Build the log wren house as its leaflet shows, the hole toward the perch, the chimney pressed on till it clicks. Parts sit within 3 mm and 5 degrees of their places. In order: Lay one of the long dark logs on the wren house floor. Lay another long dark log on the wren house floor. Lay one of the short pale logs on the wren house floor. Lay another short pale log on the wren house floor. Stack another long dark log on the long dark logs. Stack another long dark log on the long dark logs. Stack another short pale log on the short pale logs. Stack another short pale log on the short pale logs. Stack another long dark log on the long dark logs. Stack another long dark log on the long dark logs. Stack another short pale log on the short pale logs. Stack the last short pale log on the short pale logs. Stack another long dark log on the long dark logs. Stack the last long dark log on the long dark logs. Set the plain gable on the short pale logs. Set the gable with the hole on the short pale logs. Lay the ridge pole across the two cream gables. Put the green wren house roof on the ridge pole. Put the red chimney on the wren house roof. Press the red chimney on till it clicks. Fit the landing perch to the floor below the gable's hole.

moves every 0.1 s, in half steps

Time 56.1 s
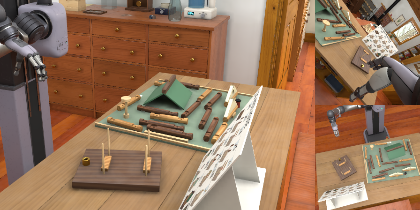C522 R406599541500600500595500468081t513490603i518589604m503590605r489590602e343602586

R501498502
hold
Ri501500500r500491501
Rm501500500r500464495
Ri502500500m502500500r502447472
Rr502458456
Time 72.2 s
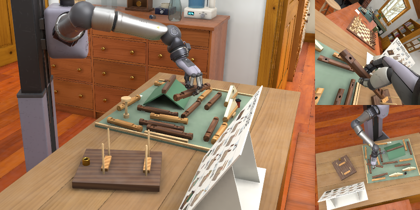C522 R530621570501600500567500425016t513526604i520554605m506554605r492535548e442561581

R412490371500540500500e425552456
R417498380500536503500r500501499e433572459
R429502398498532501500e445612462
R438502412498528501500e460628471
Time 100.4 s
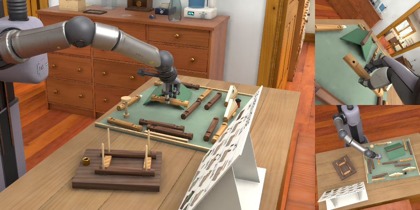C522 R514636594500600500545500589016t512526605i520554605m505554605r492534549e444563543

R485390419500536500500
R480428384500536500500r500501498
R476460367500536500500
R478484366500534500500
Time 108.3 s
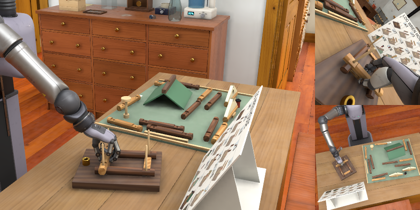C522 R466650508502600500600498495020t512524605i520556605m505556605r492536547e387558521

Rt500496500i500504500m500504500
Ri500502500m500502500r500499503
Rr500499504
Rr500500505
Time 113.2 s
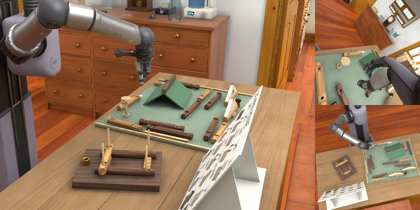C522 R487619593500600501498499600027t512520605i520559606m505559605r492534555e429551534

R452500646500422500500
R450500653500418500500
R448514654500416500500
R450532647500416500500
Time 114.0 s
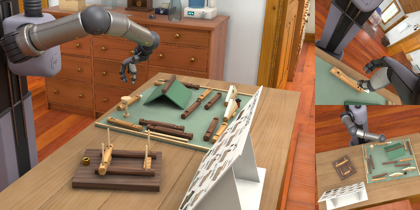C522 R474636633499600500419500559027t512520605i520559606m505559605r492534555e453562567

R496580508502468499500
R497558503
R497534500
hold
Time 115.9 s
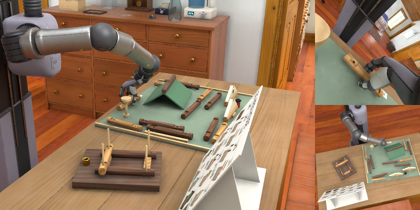C522 R474657633500600500414500550027t512520605i520559606m505559605r492534555e457577573

hold
Rt500506500i500494500m500495500
Rt500501500i500496500m500495500
Rt500503499i500498499m500499499
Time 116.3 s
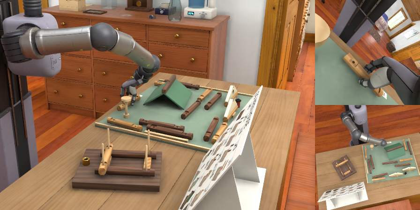C522 R474657633500600500414500550018t512524605i520554606m505554606r492534555e457577573

Rt501508498i500497499m500498499
Rt501513496i499495498m500497498r500500498
Rt501514496i499494498m500495498
R498490501i499493498r500500497
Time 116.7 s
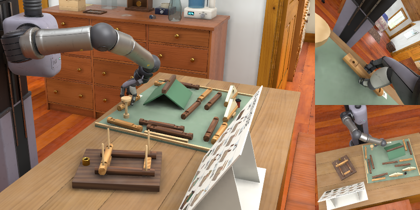C522 R474657633500600500414500550016t512526605i520554605m505554605r492534554e457577573

R498474501
R500446500500510500500r500500498
R500416500500524500500r500500498
R500384497500544500500
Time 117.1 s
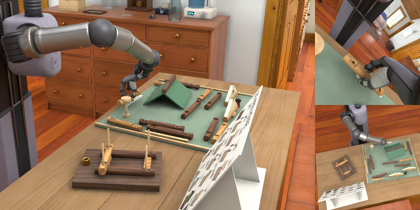C522 R474650633500600500416500555016t512526605i520553605m505554605r492534551e456572571

R501360489500564500500r500500498
R505360462500576500500
R510378424501582502500t502512497r500501498
R515412386501582502500
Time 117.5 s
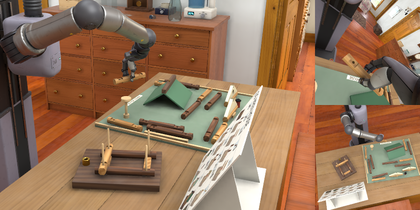C522 R475628627501600499445501583016t512526605i520553605m505554605r492534549e447555558

R521450361501582502500
R524478346498582501500
R525492342498582501500r500501499
R524498340498582501500
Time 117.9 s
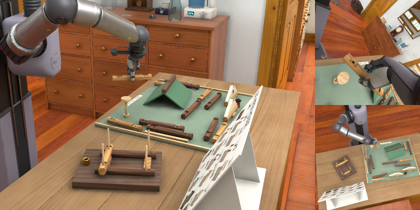C522 R480621602500600500490500600016t513526605i520553605m505554605r492535548e431548538

R524500340500582500500
R524500340500582500500
R524498340500582500500
R527498341498582501500
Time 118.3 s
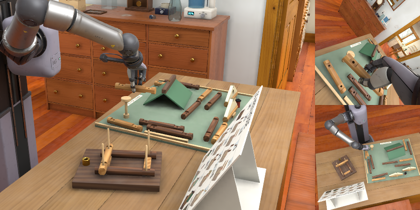C522 R484622575499600501538500593016t513526605i520553605m505554605r492536547e415548527

R527498341497584500500
R528500339497584500500
R527498338497584500500
R527498338497582500500
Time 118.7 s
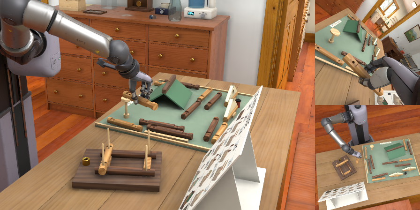C522 R489622548499600501577500564016t513526605i520553605m505554605r492536547e406546524

R527498338497582500500
R525498342497580500500
R526500349497578500500
R522508373497568500500
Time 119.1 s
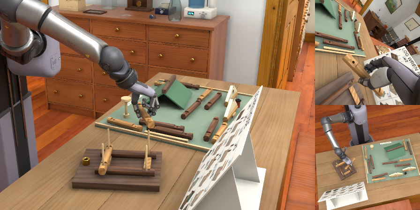C522 R493622521500600502598500521016t513526605i520553605m505554605r492536547e406545525

R518522402496554501500
R512532436496536501500
R507536468
R501528489
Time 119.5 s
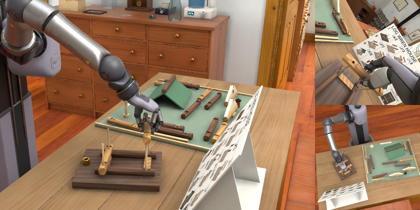C522 R496627507499600500600501496016t513526605i520553605m505554605r492536547e412546526

R500516500500502500500t503512496m499494498
hold
hold
hold
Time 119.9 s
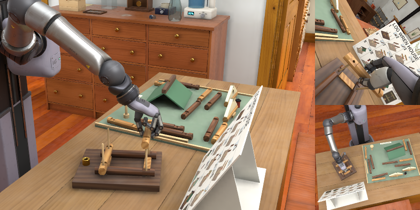C522 R496629507499600501600501495016t514526605i520554606m505554605r492536547e413547526

hold
R500500503499496498500
R500502503500494497500
R500504503
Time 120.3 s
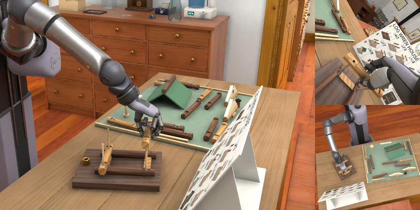C522 R496629507500600500600500497016t514526605i520554606m505553605r492536547e412547525

R498506501
R500506503t500512496m500496498
R500508503
R500508503
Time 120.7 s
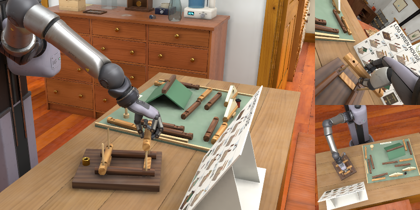C522 R496631507500600501600500498016t513526604i520554606m505554605r492536547e412549524

R498508501
hold
hold
hold
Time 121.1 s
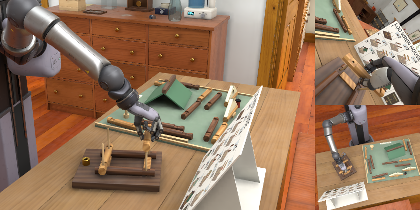C522 R496632507500600501600500498016t513526604i520554606m505554605r492536547e412549524

R498498504500502500500
R499498506500504500500
R500498503
R498498501
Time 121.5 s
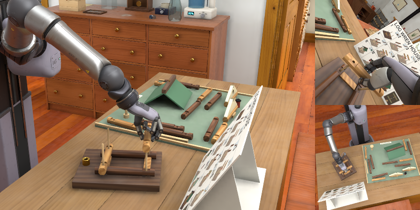C522 R496632507500600501600500496016t513526604i520554605m505554605r492536547e412549525

R499498498
R502498499
R504498502
R502498506
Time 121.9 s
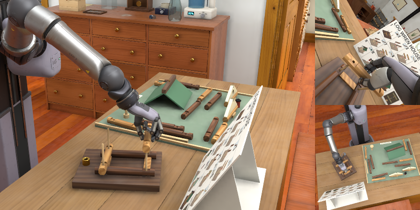C522 R496632507500600501600500496016t513526604i520554605m505554605r492536547e413549525

hold
R498498504
R498498501
hold
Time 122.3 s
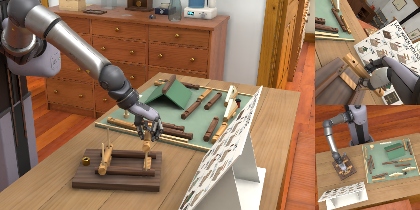C522 R496632507500600501600500496016t513525604i520553605m505554605r492536547e413549525

hold
R498512501
R498526501
R498540501501500502500
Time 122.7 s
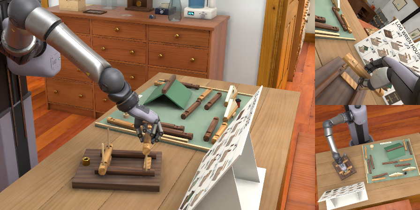C522 R496635507500600501600500496016t513525604i520553605m505554605r492536547e413550524

R498544501
R497546503
R497546503
R498546504502500499500
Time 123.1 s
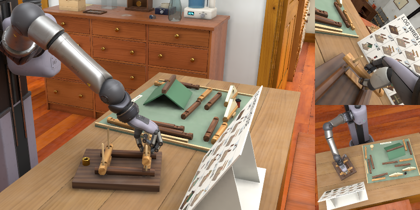C522 R496643507500600501600500496016t513526604i520553605m505554605r492536547e415554522

R497544503
R498540501
R498534501
R498522501
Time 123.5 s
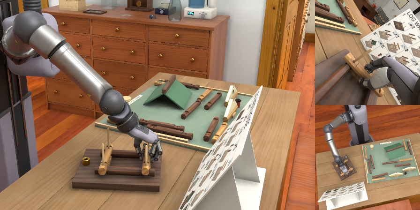C522 R495650507500600502600500496016t513526604i520553606m505554605r492536547e416559520

hold
R498500501500500500500
hold
Rt501512497i498492498
hold
Rt500506499i499496499m500498500
Rt500500499i501500500m500499500
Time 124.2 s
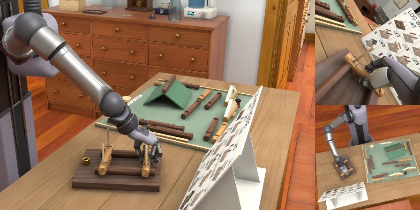C522 R495651507500600502600500496016t513525605i519554606m505554605r492536547e416560520

Rt500499500i501501500m500501500
Rt500497500i501503500m500503500
Rt500496500i500504500m500504500
hold
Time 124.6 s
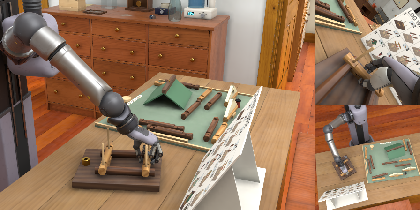C522 R495651507500600502600500496022t513522604i521557606m505557605r492536547e416560520

Ri500503500r500499503
Rr500498505
Rt500499500i500500499r500498505
Rr500499505
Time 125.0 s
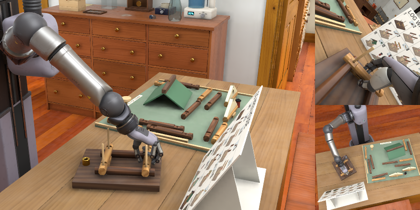C522 R495651507500600502600500496026t512520604i520559606m505559605r492534552e416560520

R500488503
R500472503
R500442503
R500408503r500500501
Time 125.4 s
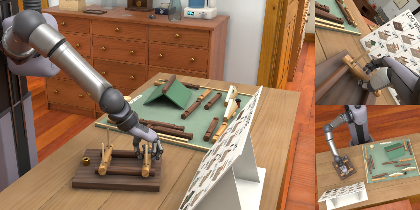C522 R495647507500600502600500496027t512520604i520559605m505559605r492533555e416557521

R502390519500492500500
R507390549500478503500
R513414588499460506500
R520448626498446507500
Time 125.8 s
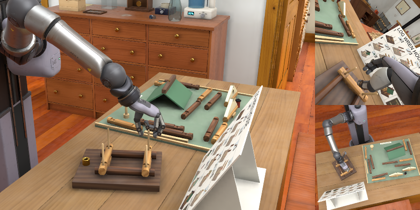C522 R496629513499600502600501506027t512520604i520559605m505559605r492533556e412548525

R525476650496436508500
R527492662496430508500
R527498665496428508500
R525498666495428507500
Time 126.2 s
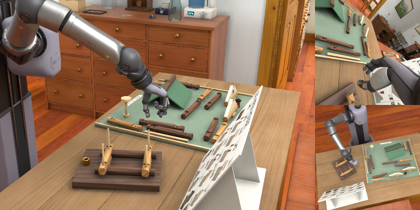C522 R501627539494600498590506544027t512520604i520559605m505559605r492533556e418547529

R525500666495428507500
R525502666494430505500
R523518657495430504500
R519544643495434504500
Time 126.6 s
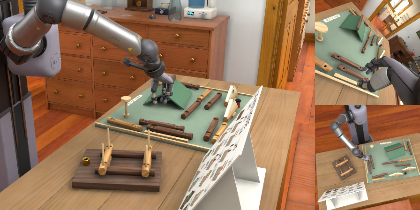C522 R505627566492599491564512576027t512520604i520559605m505559605r492533556e430549537

R514568608495442504500
R507582569496452501500
R504578536497468500500
R499564514500482500500
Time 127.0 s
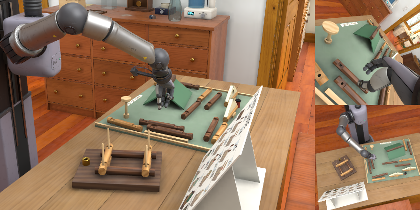C522 R507640580494599486538515591027t512520604i520559605m505559605r492533556e441558543

R498542504
hold
hold
hold
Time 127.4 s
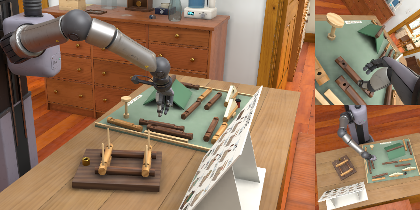C522 R507645581494599487535514592027t512520604i520559605m505559605r492533556e443561543

hold
R500512503t500502500i499500500m500499500
R501528502499502498500t501507499i499498500m500497499r500501498
R501542502t500502500i499500500m500499500r500501500
R498548501t500505499i500498500m500497499r500500499
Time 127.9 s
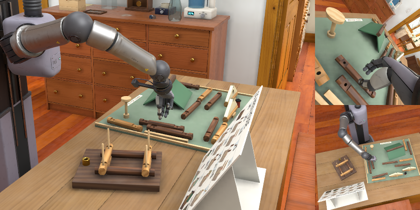C522 R507649581495599486536515592021t513524604i519558605m505557605r492534555e444563544

R498546501t500497500i501500500m500501500r500500501
R498538501
R498524501t500497501r500500501
hold
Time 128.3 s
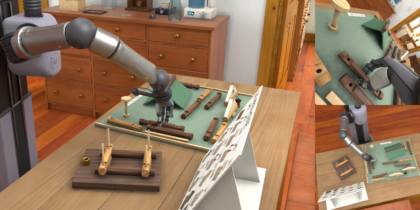C522 R507656581495599486536515592024t513521604i520558605m505558605r492534555e446568544

hold
hold
hold
Rt500506500i500496501m500496501
hold
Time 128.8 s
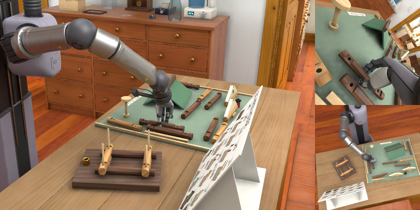C522 R507657581495599486536515592020t513524605i520556606m505556606r492534556e446568544

Rt500506500i499495500m500495500
Rt500501499m500499499
Rt500506498i499496498m500497498r500500499
Rt501511497i499495498m500496498r500500497
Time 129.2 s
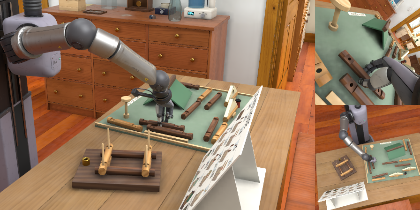C522 R507657581495599486536515592017t512525605i520554605m505554605r492534555e446568544

Rt501514496i499494498m500495498
Rt501513496r500500498
R500488503r500500498
R500470503t501511497r500500498
